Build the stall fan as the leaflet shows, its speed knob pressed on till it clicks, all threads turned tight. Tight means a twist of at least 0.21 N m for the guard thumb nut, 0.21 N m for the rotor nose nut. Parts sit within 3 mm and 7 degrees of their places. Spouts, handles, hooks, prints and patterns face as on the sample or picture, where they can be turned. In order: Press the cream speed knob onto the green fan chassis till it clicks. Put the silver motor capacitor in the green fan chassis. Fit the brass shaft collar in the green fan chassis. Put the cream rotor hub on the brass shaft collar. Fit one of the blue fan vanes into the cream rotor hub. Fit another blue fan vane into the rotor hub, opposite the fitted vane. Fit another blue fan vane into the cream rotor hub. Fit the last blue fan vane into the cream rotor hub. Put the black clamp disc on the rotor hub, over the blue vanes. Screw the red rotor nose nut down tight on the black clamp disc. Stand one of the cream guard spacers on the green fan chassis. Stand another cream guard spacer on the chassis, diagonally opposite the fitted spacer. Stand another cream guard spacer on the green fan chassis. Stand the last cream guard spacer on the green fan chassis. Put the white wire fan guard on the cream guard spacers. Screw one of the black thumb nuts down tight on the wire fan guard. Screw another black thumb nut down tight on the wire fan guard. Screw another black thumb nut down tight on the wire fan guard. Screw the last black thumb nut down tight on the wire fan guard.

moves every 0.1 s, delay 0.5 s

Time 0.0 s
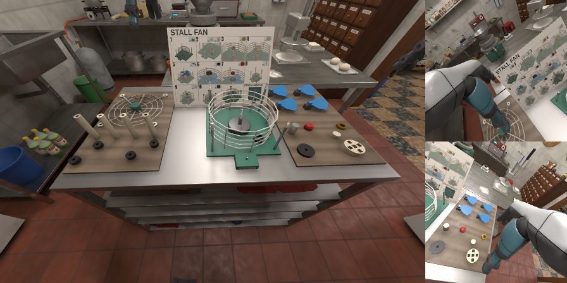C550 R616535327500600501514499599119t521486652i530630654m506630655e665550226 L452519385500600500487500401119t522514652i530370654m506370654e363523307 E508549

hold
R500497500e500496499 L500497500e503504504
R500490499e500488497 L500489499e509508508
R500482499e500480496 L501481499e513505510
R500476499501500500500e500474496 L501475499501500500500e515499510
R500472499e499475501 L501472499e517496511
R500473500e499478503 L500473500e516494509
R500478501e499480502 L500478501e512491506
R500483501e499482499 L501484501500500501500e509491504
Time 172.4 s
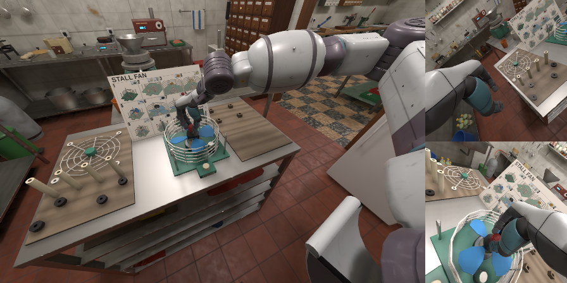C545 R476592364500600500419500558021t523536653i530577654m506579654e612521346 L344553268500600501519501402018t521469653i523416655m509446593e355539136 E467545

hold
R500503501
R500506501
R500506501
R500505500
R500504500
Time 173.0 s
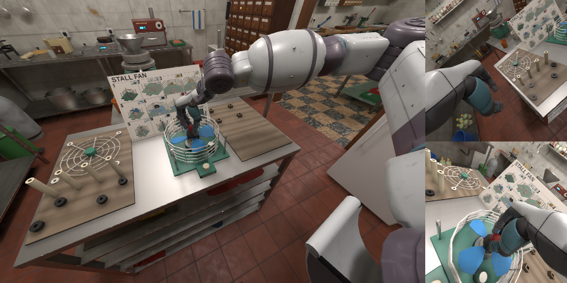C545 R476591364500600500419500558021t522536653i530577654m506579654e612521346 L344553268500600501519501402018t521469653i523416655m509446593e355539136 E467545

R500503500
hold
hold
R500498500
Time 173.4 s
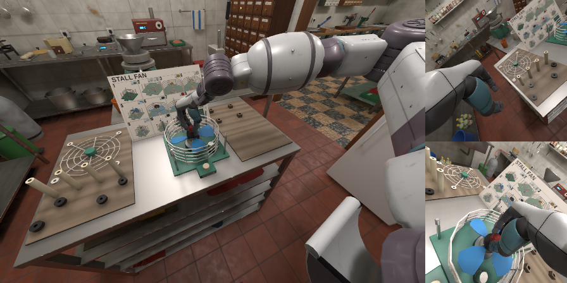C545 R476593364500600500419500558021t522536653i530577654m506579654e612522346 L344553268500600501519501402018t521469653i523416655m509446593e355539136 E467545

R500495500
R500494500
R500495500e502495499
R500496500
R500497500
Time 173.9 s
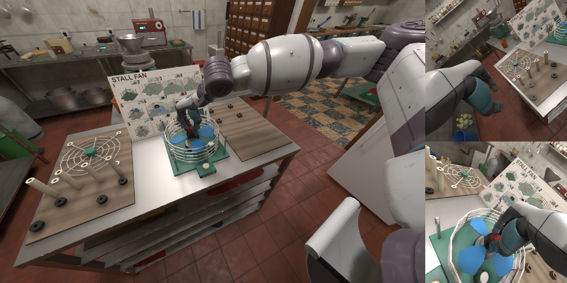C545 R476594365500600500419500558021t522536653i530577654m506579654e612522347 L344553268500600501519501402018t521469653i523416655m509446593e355539136 E467545

hold
hold
hold
hold
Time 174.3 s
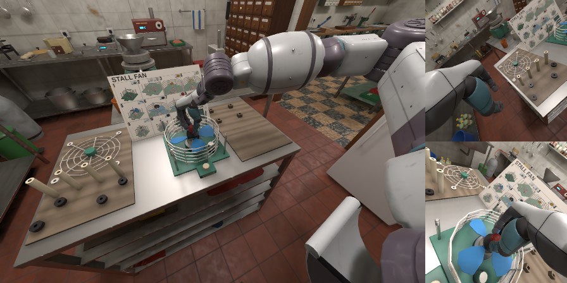C545 R476592364500600500419500558021t522536653i530577654m506579654e612521346 L344553268500600501519501402018t521469653i523416655m509446593e355539136 E467545

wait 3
R500502499
R501504498
R501506498
R500506499
R500505500
R500503500
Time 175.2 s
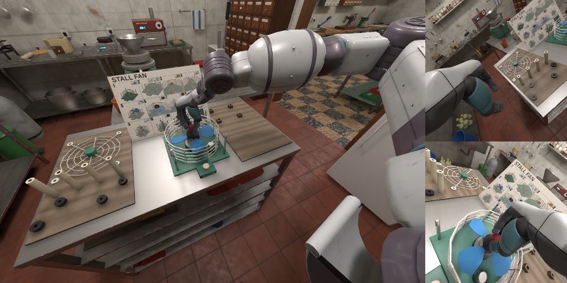C545 R476592365500600500419500558021t522536653i530577654m506579654e612521346 L344553268500600501519501402018t521469653i523416655m509446593e355539136 E467545

hold
hold
R500500500
hold
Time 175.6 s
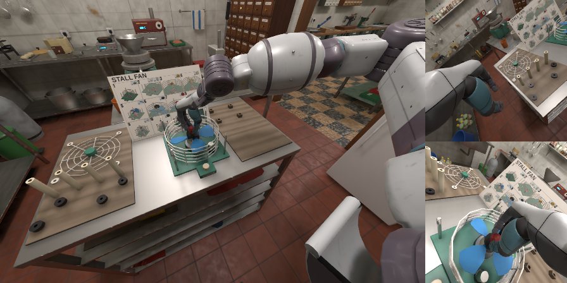C545 R476594364500600500419500558021t522536653i530577654m506579654e612522346 L344553268500600501519501402018t521469653i523416655m509446593e355539136 E467545

R500501500t499513497i499493498m501494498
R500503500
R500505500
R500504500
R500503500
hold
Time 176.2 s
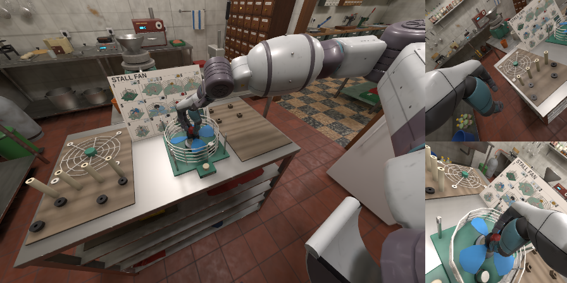C545 R476595364500600500419500558021t522536653i530577654m506579654e612522346 L344553268500600501519501402018t521469653i523416655m509446593e355539136 E467545

hold
R499501501500512500500t501516495i499491497m500493497
R499501501500524500500t501517495
R499501501500535500500e475494512
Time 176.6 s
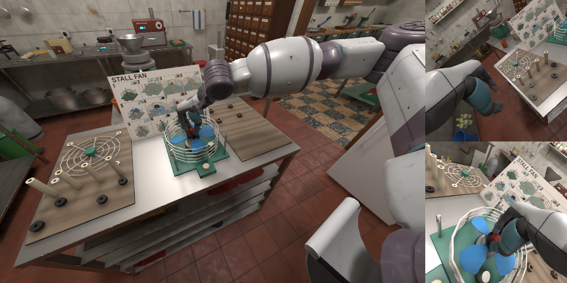C545 R476596364500600500419500558022t521536653i530577654m506579655e612523347 L344553268500600501519501402018t521469653i523416655m509446593e355539136 E467545

R499501501500542500500
R499501502500546500500e456488518
R499500502500546499500
R499500502500546499500
R499500502500547499500e446493515
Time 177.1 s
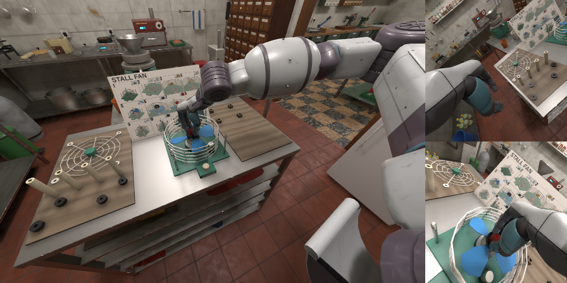C545 R476596364500600500429500571021t521536653i529577654m506578654e610523348 L344553268500600501519501402018t521469653i523416655m509446593e355539136 E467545

R500500501500547498500
R500500501500546498500e446481507
R500500501500546498500e446462500
R500499501500546498500e451463497
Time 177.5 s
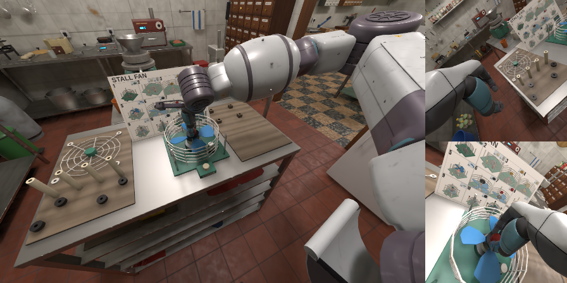C545 R476596365498600499486501599021t521536653i529577654m505579654e594519355 L344554268500600501519500402018t521469653i523416655m509446593e355539136 E467545

R501499500499547498500e459472496
R501500500499547499500e468483497
R501500500499546500500
R501499499499546500500e487507502
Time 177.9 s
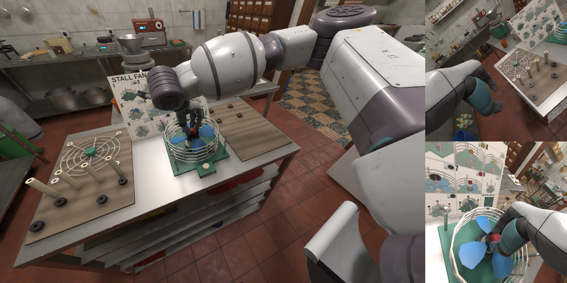C545 R476596366498600500551502586021t521536653i529577654m505579654e573515359 L344553268500600501519500402018t521469653i523416655m509446593e355539136 E467545

R501500499499546499500
R501500499499546499500
R501499498499546500500e507508502
R501500498499546501500
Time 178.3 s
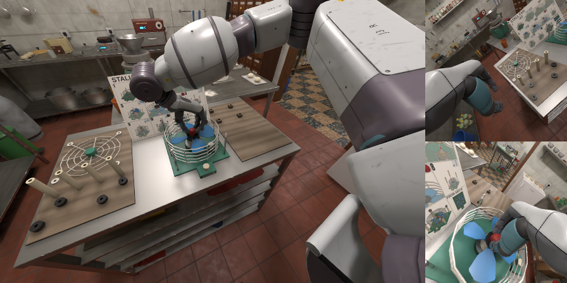C545 R477597367499600501594501534021t521536653i529577654m505579654e556503358 L344554268500600501519501402018t521469653i523416655m509446593e355539136 E467545

R501500498499546501500
R501499498499546500500
R500499498499546500500
R500500498500546501500t500512497i500493498m501495498
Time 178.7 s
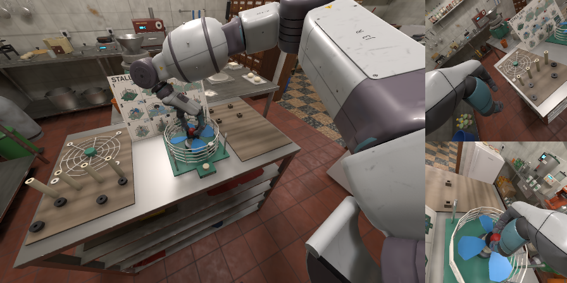C545 R478597367500600501595500467021t521536653i529578654m505579654e553507359 L344553268500600501519501402018t521469653i523416655m509446593e355539135 E467545

R500499497500546501500t500504499i500498499m500498499
R499499498500544501500t500499500i500501500m500501500
R499500499499538501500e536502493
R499499499499530501500t499500500i500501500m500501500
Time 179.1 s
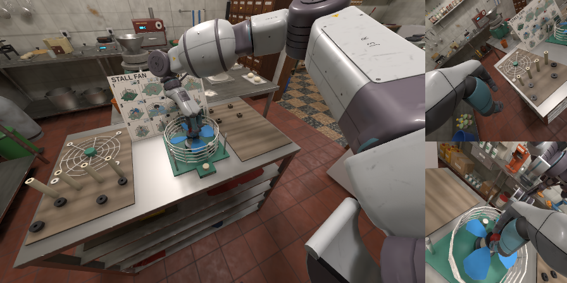C545 R478597366500600501553500415021t522536653i529577654m505578654e561510360 L344553268500600501519501402018t521469653i523416655m509446593e355539135 E467545

R500499499499517501500t499500500i500501500m500501500
R500500499500504501500t500498500i499503500m500503500
R500501500500489501500t501497499i499504500m500504500
R500501501500477500500
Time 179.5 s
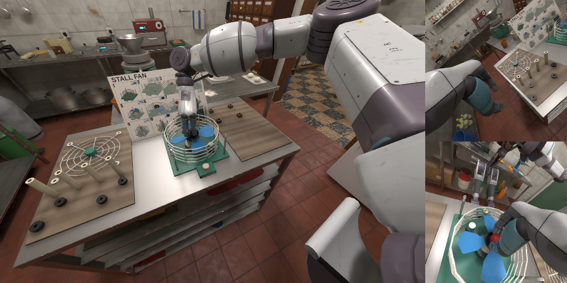C545 R478597365501600501488501401023t523535653i530578654m505579654e577513358 L344553268500600501519501402018t521469653i523416655m509446593e355539135 E467545

R499500502500466500500i500502500m500502500e466497507
R499500502500458500500t499500500i501502500m500502500
R499500501501454499500m500502500
R499500501501453499500t499501501e460495504
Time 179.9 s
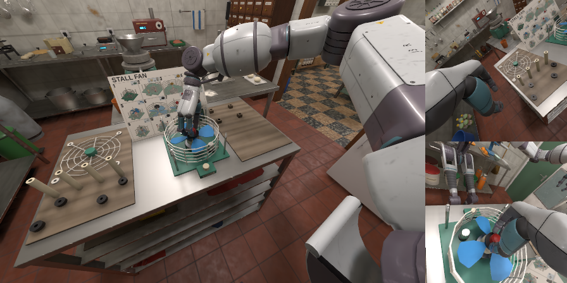C545 R478596365500600500461500408028t521532653i530580654m505580654e584513357 L344553268500600501519501402018t521469653i523416655m509446593e355539136 E467545

R499500501501453499500
R499499501501453499500
R499500500501454499500e474494500
R498499500501454499500
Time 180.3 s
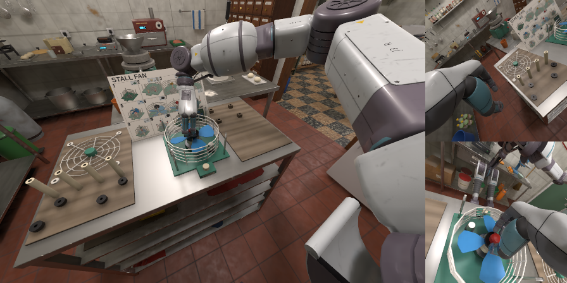C545 R478596366499600500505500400034t522530652i529584654m505584654e573513359 L344553268500600501519501402018t521469653i523416655m509446593e355539136 E467545

R498499500501453499500e481479495
R499500500501453499500e487473493
R499499500502454499500i500501500
R500499499501454499500e503487496
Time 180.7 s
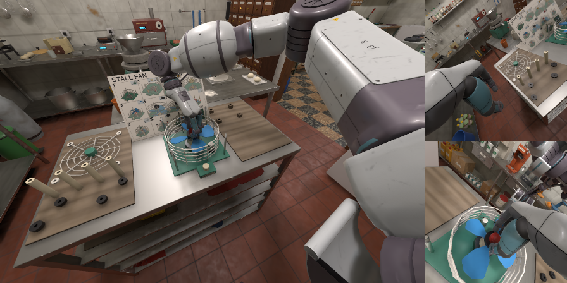C545 R478597366499600500567501426034t521531653i530585654m505585654e560512360 L344553268500600501519501402018t521469653i523416655m509446593e355539136 E467545

R501500500501454499500
R501500500501453500500e519489496
R500499499501453500500
R500499499501454500500e533500498
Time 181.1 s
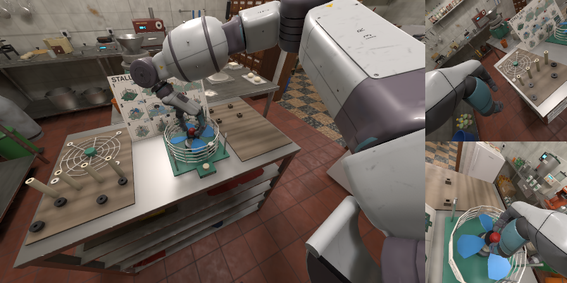C545 R477597366499600499599501484034t521531653i530585654m505585654e553505359 L344553268500600501519501402018t521469653i523416655m509446593e355539136 E467545

R500499499501454500500
R501500500500454501500
R501500499500454501500e557524497
R502500499501454501500
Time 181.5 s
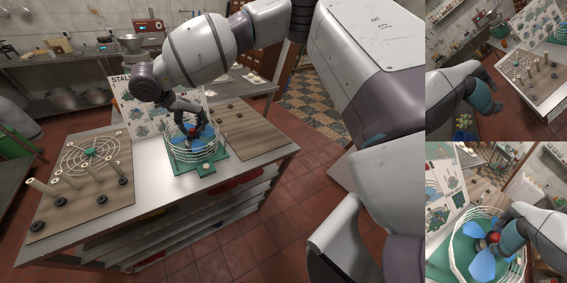C545 R477597366499600499587501549034t521531653i530586654m505585654e557500357 L344553268500600501519501402018t521469653i523416655m509446593e355539135 E467545

R502500500501454501500
R501498500500453501500
R501499499500453501500
R502500500500454502500e547516482
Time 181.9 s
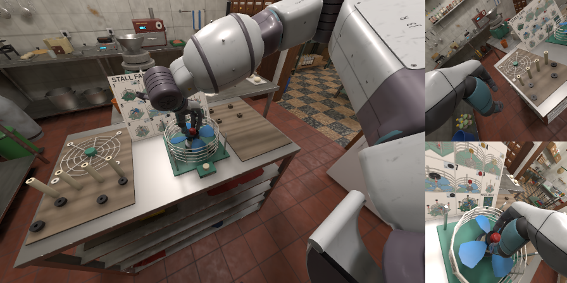C545 R476596365500600499537501593034t521531653i530586654m505585654e572501356 L344553268500600501519501402018t521469653i523416655m509446593e355539136 E467545

R502500501500458502500
R501500501500462501500
R501500501499466501500t500504500i500498500m500498500
R501500501499469501500t500506500i500496500m500496500e512513495
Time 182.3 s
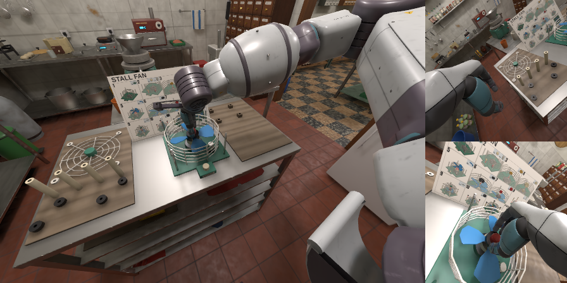C545 R476596364501600499471501596034t521531653i530586654m505585654e595510352 L344553268500600501519501402018t521469653i523416655m509446593e355539135 E467545

R501500501500476501500m500496500
R501500501500488501500t500499500i500496501m500496501
Ri500496500m500496500
Rt500499500i500495500m500495500
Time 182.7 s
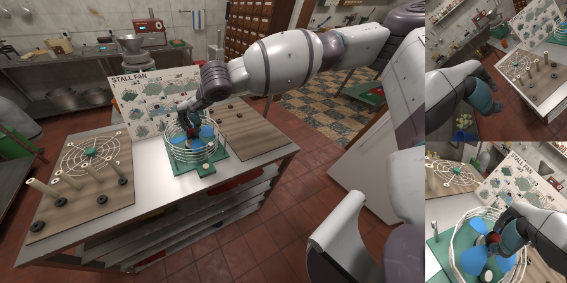C545 R477596364500600500421500561034t521531653i530586654m505585654e610515347 L344553268500600501519501402018t521469653i523416655m509446593e355539135 E467545

Ri500499500m500494500
Rt500501500i500499500m501500500
Rt500505499i500497499m501500499
Rt501510498i500494498m500499498
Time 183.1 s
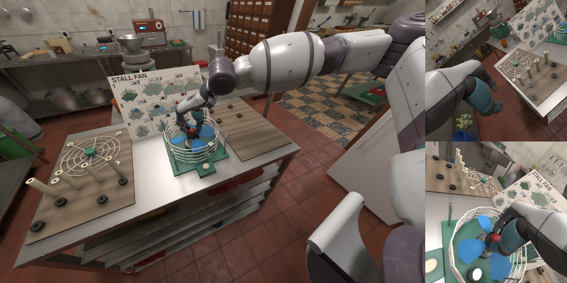C545 R477596364500600500405500532027t522534654i530582655m505581654e614518345 L344554268500600501519501402018t521469653i523416655m509446593e355539135 E467545

R500501500500508500500t501513497i500491497m500496498
R499500500500519500500
R499500500500529500500t501512497i499491498m500495499e492507505
R499500500500536500500t502514497i499490498e488517509
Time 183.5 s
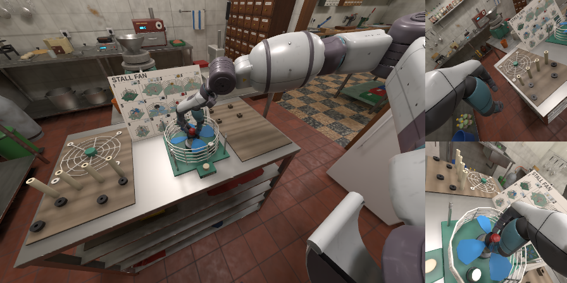C545 R477596364499600500405499532025t521533654i530580655m506578655e614518345 L344554268500600501519501402018t521469653i523416655m509446593e355539136 E467545

R499500501500540500500t503516496i499489497m500494498
R499501501500543500500t503517495i499488496
R499501500501546499500
R499501500501546499500
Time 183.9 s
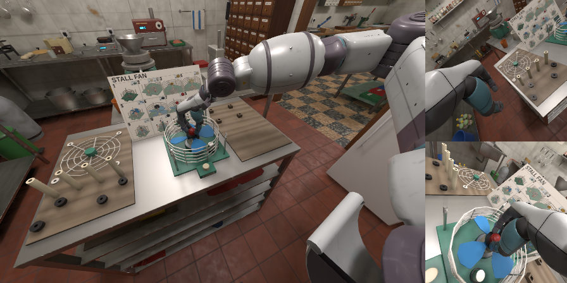C545 R477596364500600499413500549022t521535653i530579654m506578654e613518345 L344554268500600501519501402018t521469653i523416655m509446593e355539136 E467545

R499501501500546499500e447489518
R500501501500546499500e443483515
R500501500500546498500
R499501500500546498500e444482509
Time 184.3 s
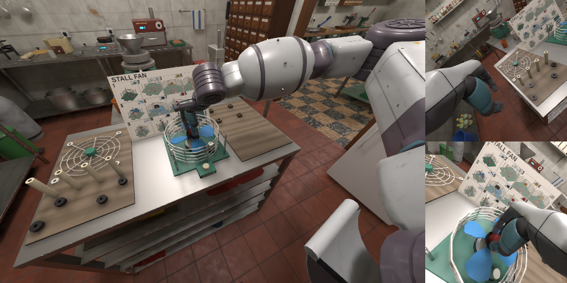C545 R476596365498600499455501589021t522536653i530579655m505577654e606522350 L344553268500600501519501402018t521469653i523416655m509446593e355539136 E467545

R499501500500546498500e445467503
R500501500500546498500e448466499
R500501500499546498500e455472497
R500501500499546498500e463484498
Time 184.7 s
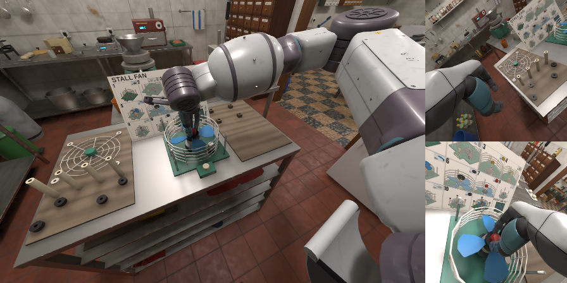C545 R477596365497600499521501598021t522536653i530579654m505576654e586518357 L344553268500600501519501402018t521469653i523416655m509446593e355540136 E467545

R500501500499547499500
R500501499499546499500e478496499
R500501499499546500500e484493498
R500500499499546500500t500516496
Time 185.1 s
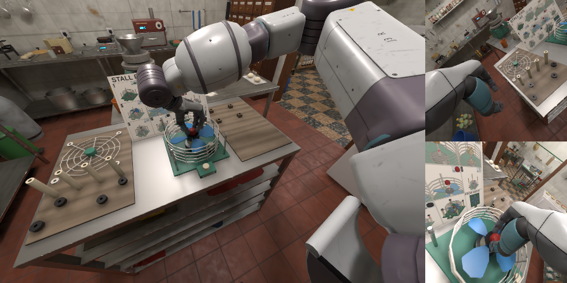C545 R477596366498600501577501564021t522536653i530579654m505577654e565508359 L344553268500600501519501402018t521469653i523416655m509446593e355540136 E467545

R500501499498546500500e503507502
R500501499498546500500
R499500499499546500500
R499501499499546500500
